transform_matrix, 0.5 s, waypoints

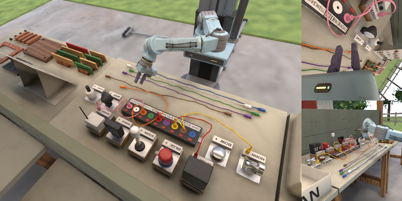R 759 -119 151, 59 -25 -77, 63 -46 63, 24. Camera 1246 317 768, -51 -38 -77, -51 86 -9
matrix: 0.506 0.627 0.593 0.759 0.855 -0.457 -0.247 -0.119 0.116 0.631 -0.767 0.151; gripper: 0.024

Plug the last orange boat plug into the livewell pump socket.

matrix: 0.144 0.936 0.322 0.747 0.950 -0.040 -0.309 -0.214 -0.277 0.351 -0.895 0.152
